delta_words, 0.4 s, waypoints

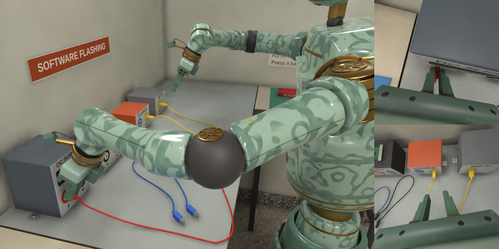R -50 341 1091, -48 88 2, 5 1 100, 30. L -279 455 593, -44 89 11, 26 1 96, 11. Base. Camera 511, 0 42 91, 100 0 0

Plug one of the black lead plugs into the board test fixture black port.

R right 1 tipaway 0 L up 4 tipleft 1 open 14 B500500500
